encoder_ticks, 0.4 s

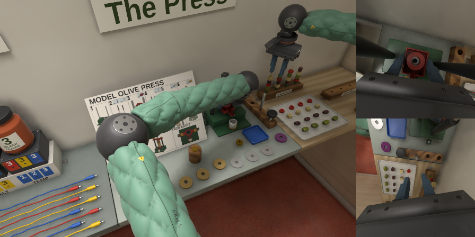R joints 122 49 -110 92 -71 94 -71, 818 -344 232, 1 -1 -100, 93 36 0, 30. L joints 107 12 -106 90 76 -72 -97, 869 -152 85, 50 0 -86, 0 -100 0, 57. Torso joints 563. Base. Camera 238 300 725, 69 -24 -69, -38 -92 -6
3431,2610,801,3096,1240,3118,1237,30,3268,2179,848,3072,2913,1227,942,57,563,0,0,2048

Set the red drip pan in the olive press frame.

3431,2610,801,3096,1240,3118,1237,30,3258,2179,843,3076,2901,1232,950,48,563,0,0,2048
